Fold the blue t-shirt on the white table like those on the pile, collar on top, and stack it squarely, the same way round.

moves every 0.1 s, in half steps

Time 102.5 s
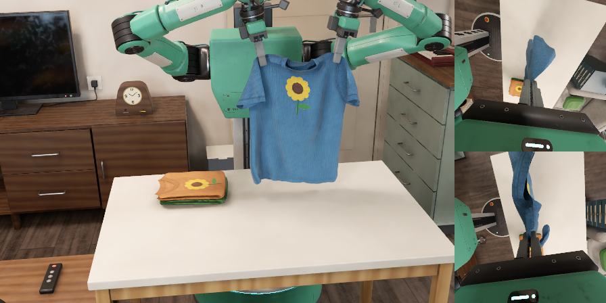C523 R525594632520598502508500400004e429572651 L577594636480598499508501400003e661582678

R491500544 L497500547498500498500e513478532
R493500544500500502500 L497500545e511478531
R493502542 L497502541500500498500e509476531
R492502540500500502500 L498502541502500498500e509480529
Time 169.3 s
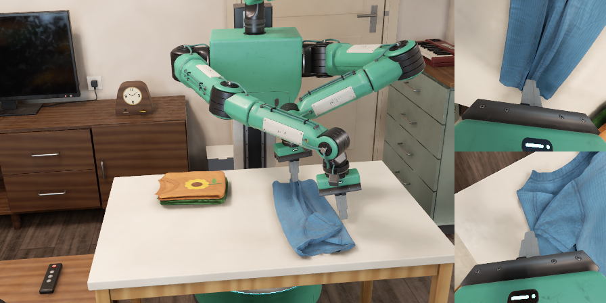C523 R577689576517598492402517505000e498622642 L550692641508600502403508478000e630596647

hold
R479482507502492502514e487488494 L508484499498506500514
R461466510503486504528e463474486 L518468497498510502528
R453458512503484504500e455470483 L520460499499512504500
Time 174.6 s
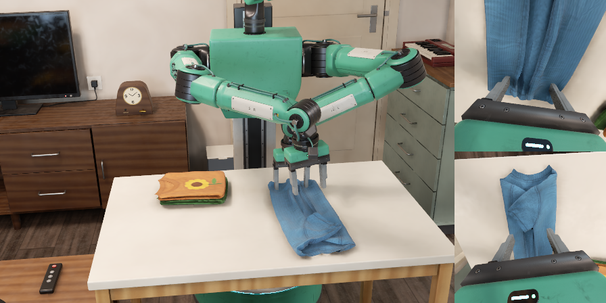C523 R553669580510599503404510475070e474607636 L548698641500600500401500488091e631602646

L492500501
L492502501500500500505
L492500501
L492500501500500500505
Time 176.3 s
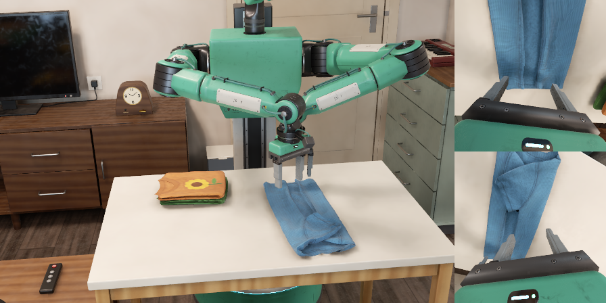C523 R539669593500600499422500437062e459601636 L550687642500600500400500505086e634597649

R458498543500470500500 L530462507500532500500
R458498543500470500500 L530462509500534500494
R460498541502468500500 L530462507500534500500e533478527
R462498539502470500500 L528466508500530500500
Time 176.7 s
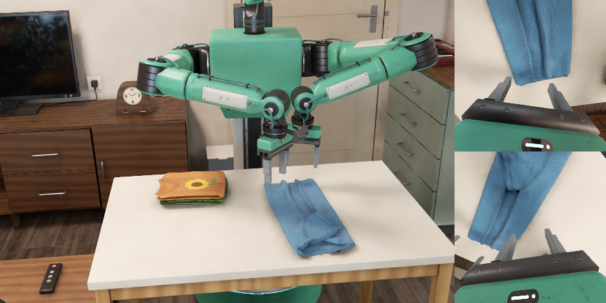C523 R532669600500600500436500423062e446601637 L556680643500600500404500527080e642592655

R476500524500482500500 L517478505500518498500
R491500509500494500497 L505492503500506498500
hold
hold
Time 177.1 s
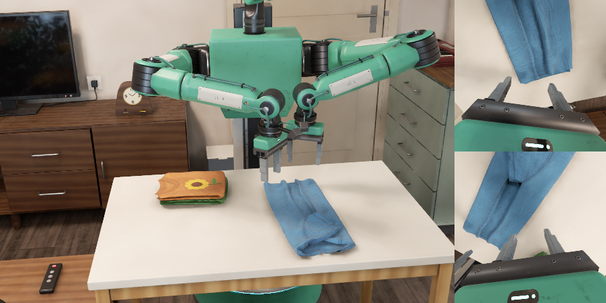C523 R529669603501600500443500418059e442601638 L558677643500600500406500535080e645591657

hold
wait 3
R500498500
Re508496499
hold
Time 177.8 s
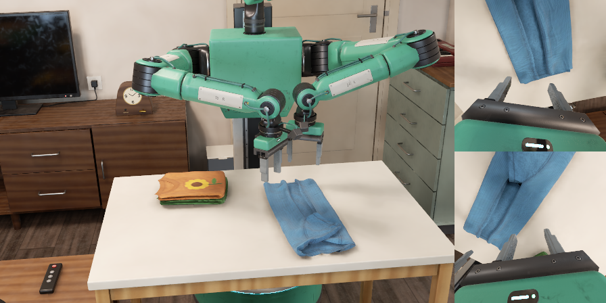C523 R529669603500600500443500418059e443600638 L558677643500600500406500535080e644591657

hold
hold
R495498505500502500500 L496498503 B501501501
R489498508 L491498506 B503502502
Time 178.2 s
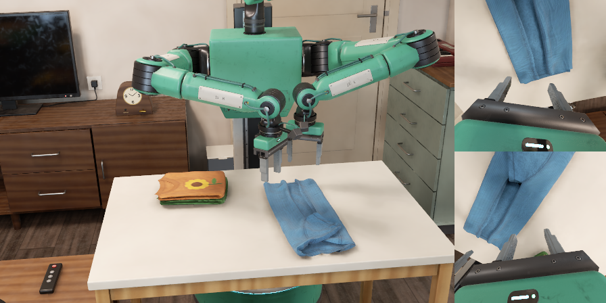C523 R529669603500600500442500418059e443600637 L558677643500600500406500535080e645591657

R484498511 L487498510500502500500 B505503504
R478500514500502500500 L482498513 B507504505
R475498518500504500500 L478498516500504500500 B508506507
R469498521 L475498518 B510507508
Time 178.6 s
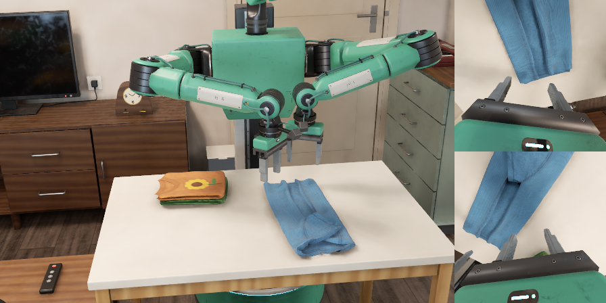C523 R528669603500600500442500418059e442600635 L558677643501600500406501535080e645591654

R468498525500504500500 L473498521500504500500 B511507509
R464498526500504500500 L469500521500504500500 B512508509
R462498526500504500500 L465500524500504500500 B512509510
R462498526500504500500e465494512 L467498524500504500500 B513509510
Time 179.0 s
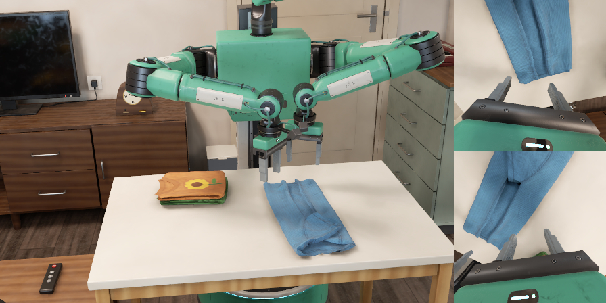C523 R528669603501600500442500418059e440599629 L557677643501600500406501535080e645590648

R462498528500504500500e464490514 L469498523500504502500 B513508511
R462498528500504500500e464496514 L469498523500504502500 B512508510
R464500526 L469498521500504500500 B511508510
R467498524500504500500 L471498521e467492483 B511507509
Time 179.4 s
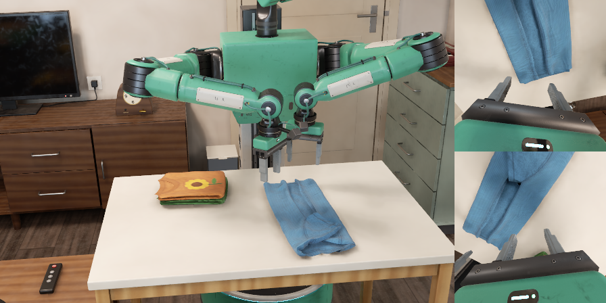C523 R528669603501600500443500418059e439598625 L557677643500600500406500535080e645590643

R471498521 L477500518500502500500 B510506508
R476498516500502502500 L480500515500504500500 B508506506
R482498513500502502500 L484498513 B506505505
R488498512500502500500 L489498510 B505503504
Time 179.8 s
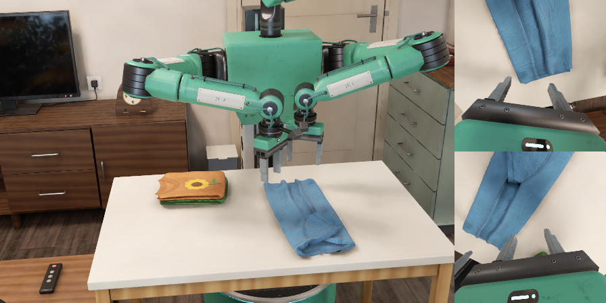C523 R529669603500600500443500418059e439597621 L558677643500600500406500535080e644589639

R491498509
L496498503
hold
R500498502
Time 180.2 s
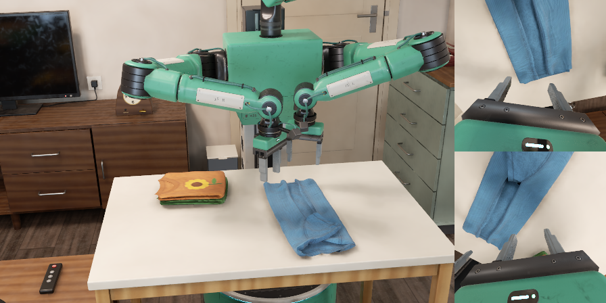C523 R528669603500600500442500418059e438597621 L557677643500600500406500535080e644589638

hold
hold
hold
hold
R498502523496490501500 L505500505498514498496
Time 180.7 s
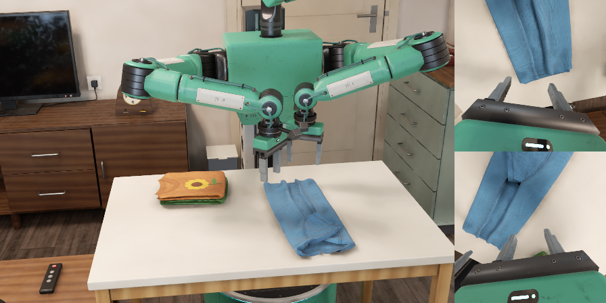C523 R528669603500600500442500418059e438597621 L558677643500600500406500535080e644589638

R497508543494480499497 L511502508494528499491
R496508553494478499500 L514502510494532499500
R498508553494478499500 L514502510493534497496
R498510551494476499500 L513502508493534497500
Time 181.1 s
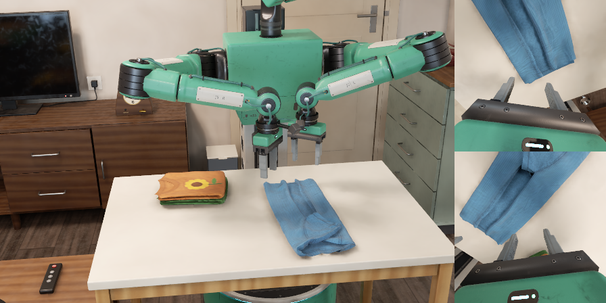C523 R528671613501600495456496410056e436598621 L560677645501600496417503555067e646589639

R496510549494476499497e494500503 L513502508493532497495
R496508549494478499500e496498503 L511502508491532497500
R498508551494478501500e502496500 L512502510493534497496
R498510553494476501500 L512504510494534499500
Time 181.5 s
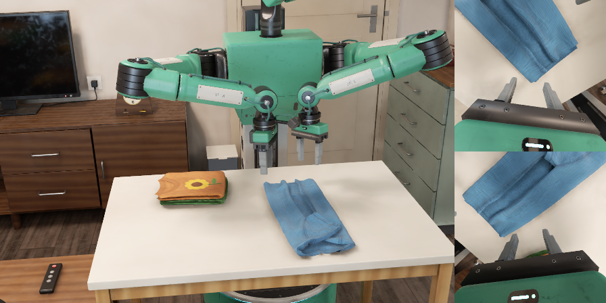C523 R527673622503600491470493405053e435597622 L562678646501600491431508572058e647588640

R498510551494476499496 L511504508494532499496e509496507
R500512549494478499500 L509506509494532499500
R503516546496480499500 L505508507496532499500
R509524541498482500500 L501514506498534498500
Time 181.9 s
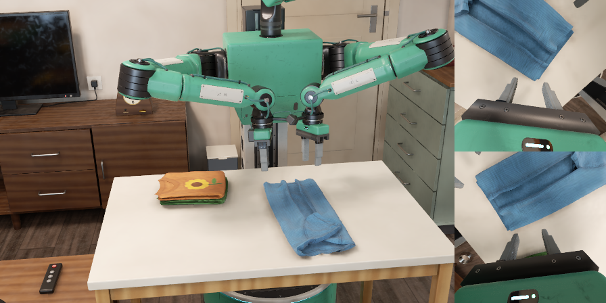C523 R527676634506599487489488401049e436598621 L565680648499599486453512588054e649588641

R512528539498484500500 L497518505498534498495
R514530538498484500500 L495520507498534500500
R512530539498484500497 L493520507498534500497
R514530536498484500500 L493520507498532500500e493506495
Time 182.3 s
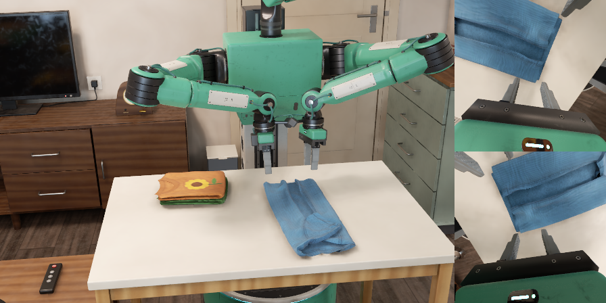C523 R529683642507599486501486401046e443603618 L564684649496599486478513597046e648591640

R512528535500484500500 L495518505498530500500e495504497
R508516523 L497510505498520500500
hold
hold
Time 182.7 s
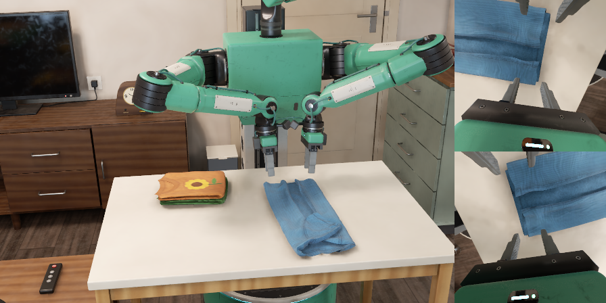C523 R531687647508599487508486401046e447606616 L563687649494599485492514599046e647591639

hold
R500510502 L498508502
R500520502 L498518502
R498524502 L498522502
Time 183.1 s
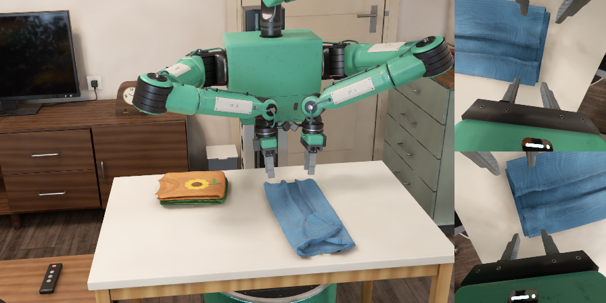C523 R531689647508599487508486401046e447608616 L563688649494599485492514599046e647593638

R498522502 L496522503
R501522504 L497522505
R501522504 L499520504
R501522504 L498520502
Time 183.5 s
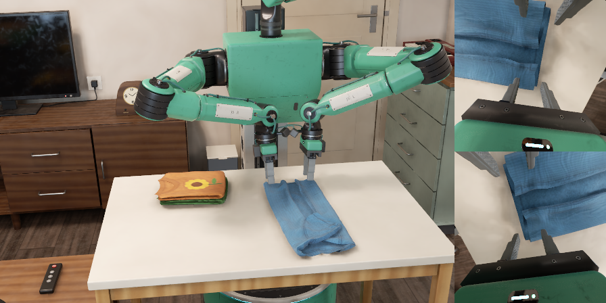C523 R531694647508599487508486401046e448612616 L563694650494599485492514599046e646597636

R501520504 L499520504
R498512502 L499512504502500498500
Re500496500
L500498502500500500500
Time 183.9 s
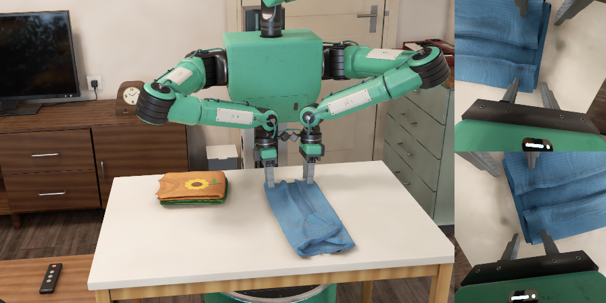C523 R531697647508599487508486401046e448613615 L562697650495599486492513599046e644600635

hold
hold
hold
L498500500
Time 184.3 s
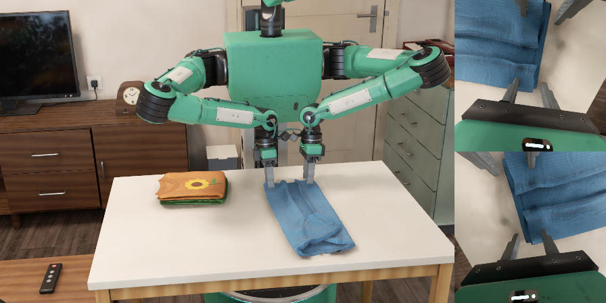C523 R531697647508599487508486401046e449613615 L562697650495599486492514599046e645600636

R500500502
R500502502 L500502502
R500504502 L500504502
hold
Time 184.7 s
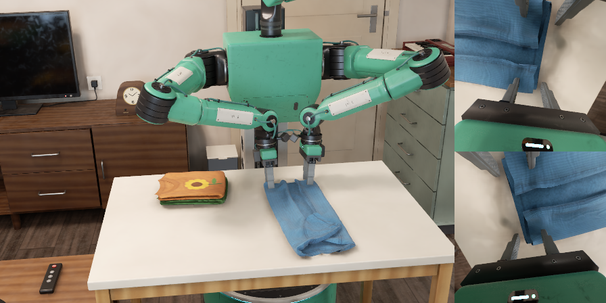C523 R531698647508599487508486401046e449613615 L562698650495599486492514599046e645600635

R500502500 L498502500
R500504500 L498502500
L500502502
L500502500
R500502500
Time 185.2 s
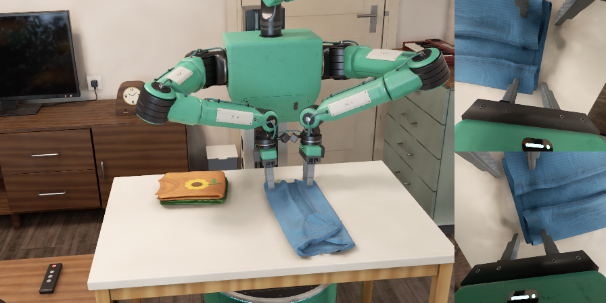C523 R531698647508599487508487401046e449614615 L562698650494599486492514599046e644601635

hold
hold
R500502500498500500494 L500502500498500500495
R502502498 L501502496
R501502494498500500494 L501502494500500500494
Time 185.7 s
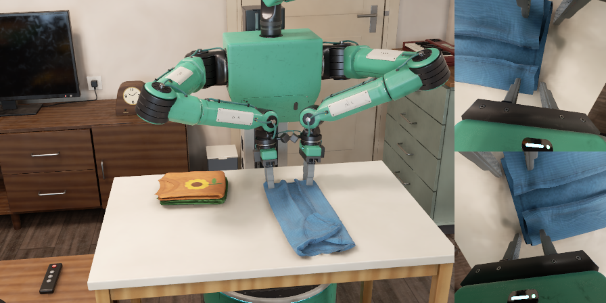C523 R531698647507599487508487401040e449614615 L562698650494599486492513599041e645601635

R501500492 L501502492
R501500492500500498493 L501500494498498500493
R501500494 L501500492
R501500496500500500495 L499500494498500500494
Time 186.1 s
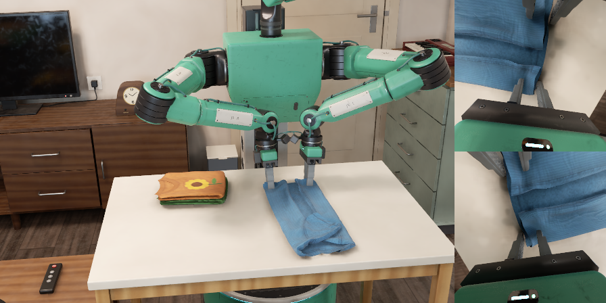C523 R531698645508599487508487401027e448613616 L562698648495599486491513599028e645601636

R501500496 L499500494
R499500496498500500494 L499500496500500500495
R499500494 L501500494
R501502494500500500494 L501500494500500500494
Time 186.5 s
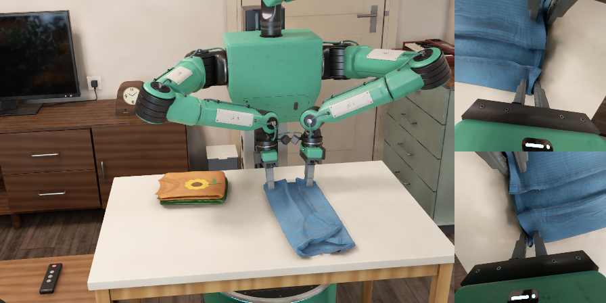C523 R532698644508599486508486401016e448613616 L563699647494599486491514599017e645601636

R501502494 L499500494
R501500494500500500495 L499502494500500500494
R501500492500500500495 L501502492500500500494
R501502494 L501502496
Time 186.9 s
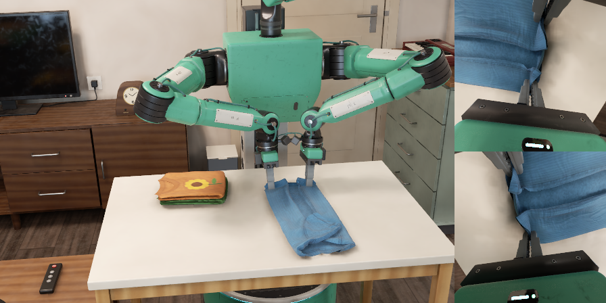C523 R532698642508599487508486401005e447613616 L562698645494599486491514599005e646600636

hold
hold
L502502502500500500490
hold
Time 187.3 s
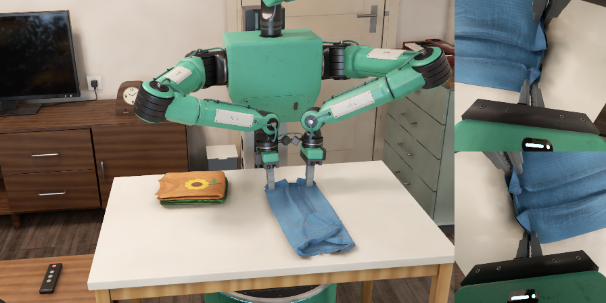C523 R532698642508599487508486401005e447613616 L563698645494599486491514599004e646600636

hold
L500502502
R500492498 L500494498
R499476494502498500500 L501478494502502500500
R500464490504498499500 L501464492504502499500
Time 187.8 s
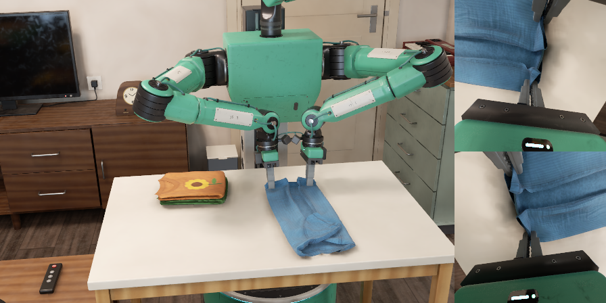C523 R532696641508599487508487401005e446611616 L563696644494599487492513599004e647599637

R501460492504500499500 L500458490
R500460490504500499500 L500460488504500499500
R500462486504500499500 L502462486504500499500
R501462482504500501500 L501464484504500499500
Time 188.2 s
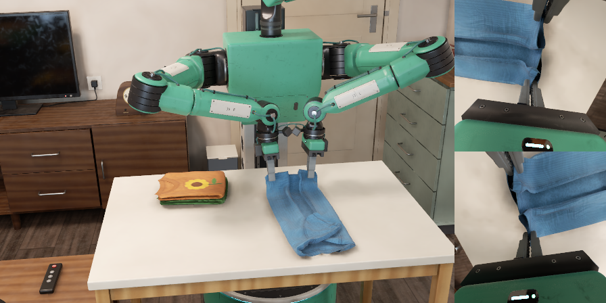C523 R532689639508599490509490401005e443606618 L563689641494599489492510599004e649592640

R503462481504500501500 L501464482506500499500
R503464481504498499500 L501464482506500501500
R501464482504498499500 L501464482504500501500
R501464482506500501500e493478507 L501464482504500499500e508482511
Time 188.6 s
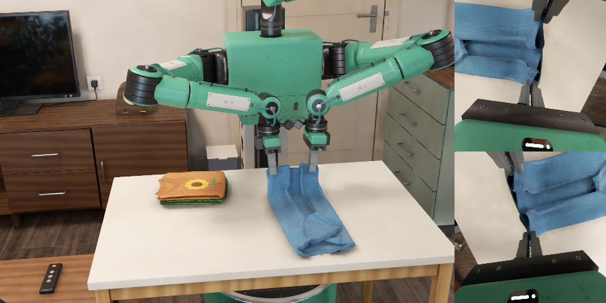C523 R533680634508599494509493401005e440601619 L563680636494600493492506599004e652588642

R503464481506500501500 L501464480504500499500e506480511
R504466477506500501500 L503468479506500501500e508486511
R504472473506500501500 L504472475506498501500
R503474471506498501500 L505474471506498501500
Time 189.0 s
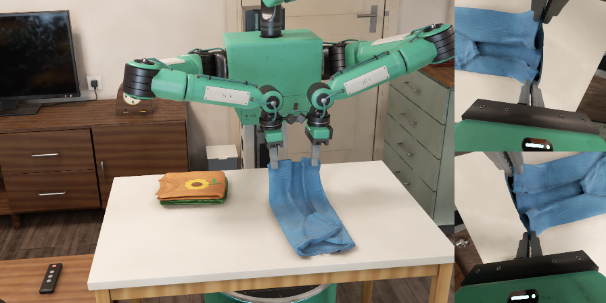C523 R533674629507600498509498400005e440598620 L564674632494600497491503600004e653584645

R503476471506498499500 L503476471506500501500
R505474469506500499500 L503476471506500501500
R503474471506500501500 L504474473506498499500
R503474471506498501500 L503474471508498499500
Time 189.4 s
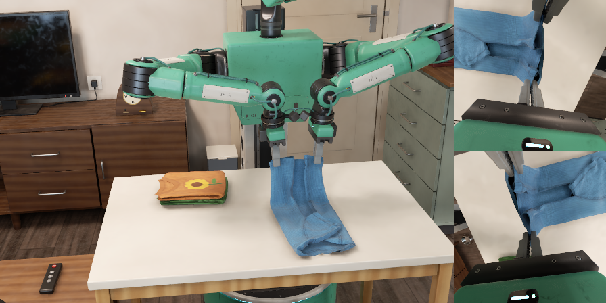C523 R534668621507600504510503401005e439597620 L565668624493600502490497599004e654584646

R505476471506498501500 L503474471508500501500
R502482477 L503482479
R503490491502500500500 L503490491
L500496500
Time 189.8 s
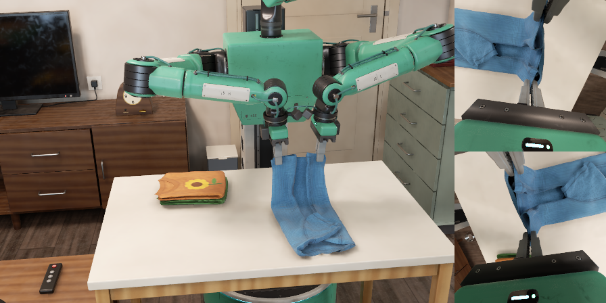C523 R535664616506600507511507401005e440596620 L566664620493600506490493599004e655585646

hold
hold
hold
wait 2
L500500502
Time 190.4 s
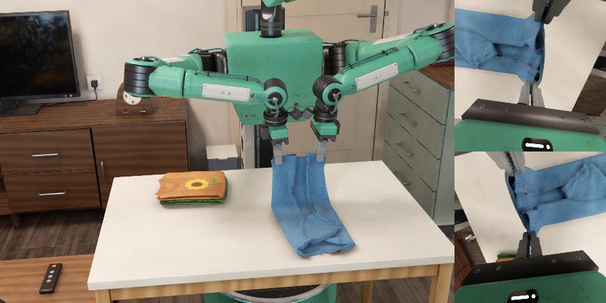C523 R535664617507600507511507401005e440596620 L566664620493600506490494599004e655585646

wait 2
L500498502
hold
R502498498 L500496500502500500500
R503496483502500500500e508500497 L502494486504498499500
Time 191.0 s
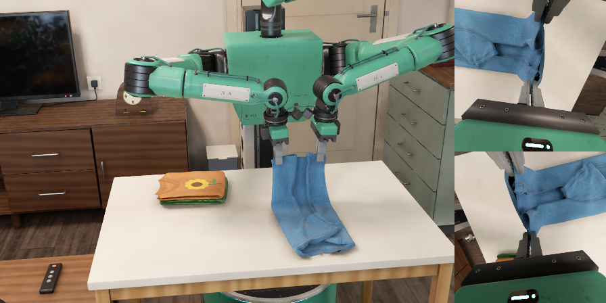C523 R535664616507600508511507401005e440596620 L566664619493600506490493599004e655585646

R503492469506498501500e512498496 L503492469506498501500
R504490461508498501500 L506490463508498501500
R506488461508500501500 L506490463506498501500e491506491
R506488461506500501500 L506488463506498501500e491504491
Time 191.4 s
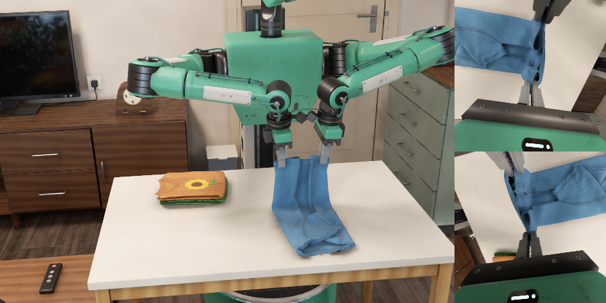C523 R537663608506599513511512401005e443596619 L567663612492599511488488599004e653586645

R504488463506498501500 L504488463506498501500e488508490
R506490463506498501500 L504490463506498501500e486510488
R505490459506500501500 L504490461506500501500e486512486
R506498461506500501500 L506498463508500501500e483516484
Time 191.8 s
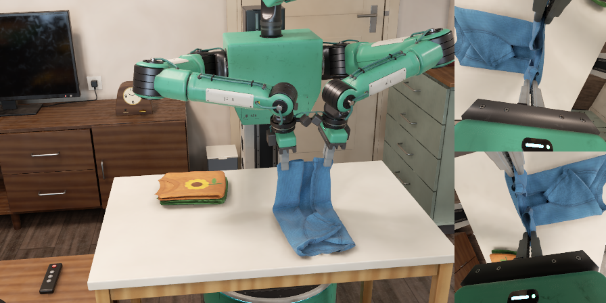C523 R538661598505598518512518402005e447597618 L568660602491598517488482598004e651587642

R504506463506498501500 L506506463506498501500e483518484
R504510461506498501500 L504510463506498501500e481520483
R504510461506498501500 L504510463506498501500e479520481
R506510463506498501500 L504510463506498501500e477520481
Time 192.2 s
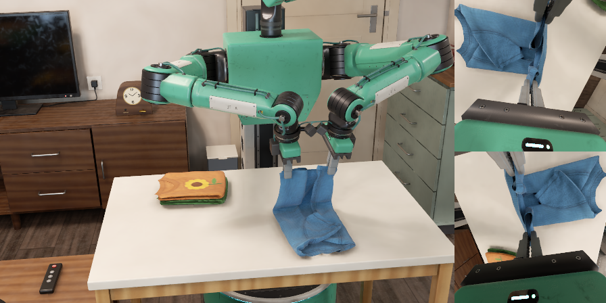C523 R539663589503597524513523404005e452600616 L570663593490597522486477596004e648591639

R506510461506500501500 L504510463506500501500
R506510463506500501500 L504510463506500501500
R504510463506498499500 L506510463506498501500
R504516465 L504516465
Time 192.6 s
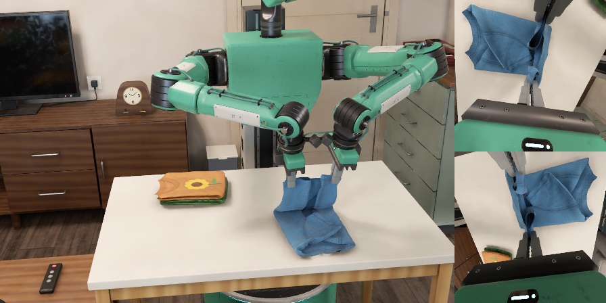C523 R540665581503596528514527405005e459604614 L571665586489596526486473595004e643595636

R502524465 L503522467502498500500
R503526467500500502500 L503526469
R503524467 L503526469e473518486
R505526469500498500500 L505526469500498500500
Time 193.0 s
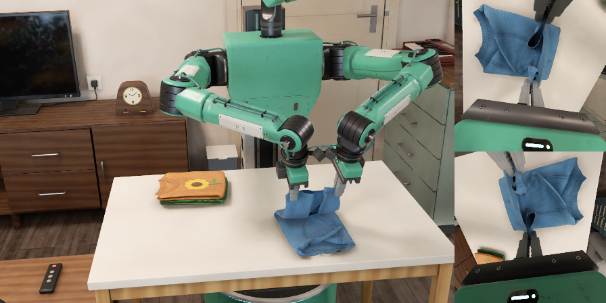C523 R541672572502596529514529405005e465608612 L572672577489596527485471595004e639600633

R505526467 L503524469502498500500
R505524467502500500500e542516497 L503526469
R503526469502500500500 L503528469
R503526471502498500500 L506528473502500500500
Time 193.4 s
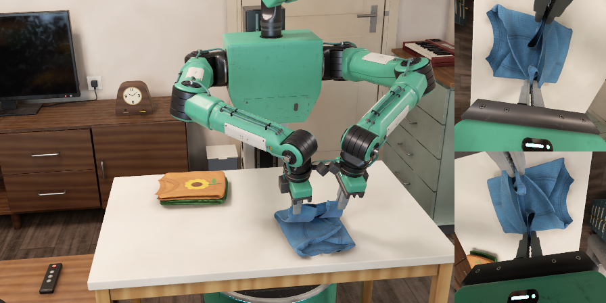C523 R542678565502595531515530406005e472612612 L573678570489595528484470594004e633605630

R504530475502498502500 L504530477504498501500
R502532475504500501500 L502532477504498501500
R502534475504500501500 L502534475504500501500
R502534477 L502532475504500499500
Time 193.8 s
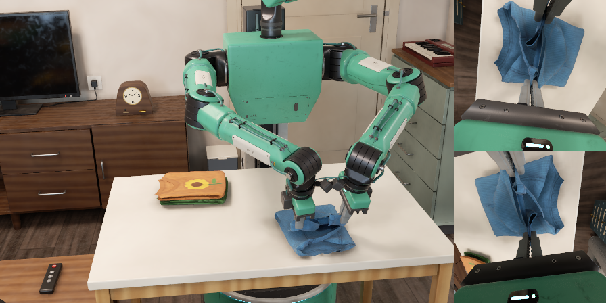C523 R543685559501594534516533407005e482618612 L574685564487594532484466593004e627612627

R502534477502500500500 L502534477504498499500e449530488
R501534480502500500500 L503534481
R501534484 L501534484
R501520494 L501520492
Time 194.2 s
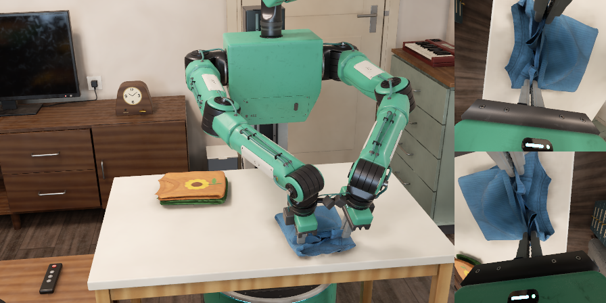C523 R544693554501594535516535407005e494625614 L574693560487594533484465592004e619618625

R500504500 L500506500
hold
R497498507
hold
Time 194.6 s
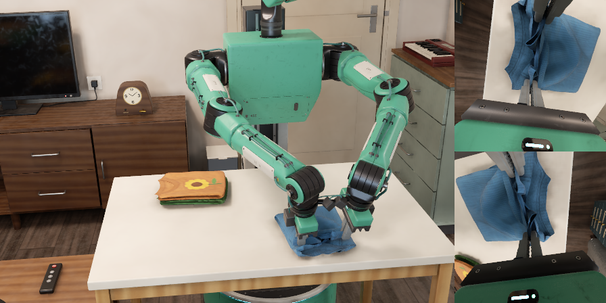C523 R544693554501594535516534407005e495625614 L574693560487594533484466592004e618619625

hold
hold
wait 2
R497496507
L499496504
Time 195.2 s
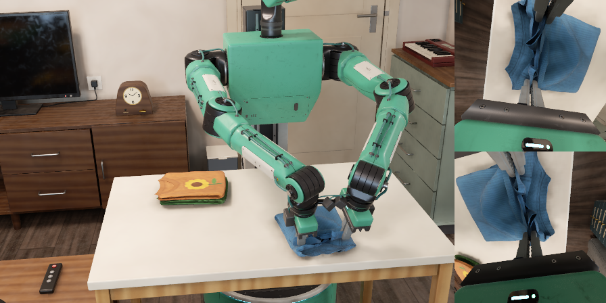C523 R544693554501594535516534407005e495625614 L574693560487594533484466592004e618619625

R497496507
hold
hold
hold
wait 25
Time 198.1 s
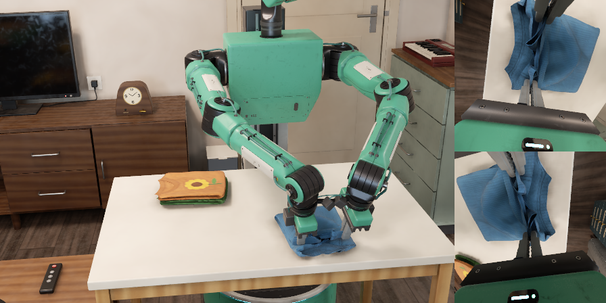C523 R544693554501594535516534407005e494625614 L574693560487594533484466592004e619618625

L502498498498502500500
R499500504500502500500 L503500491498504500500
L502500489498504500500
R499500506500502500500 L502500489496504499500
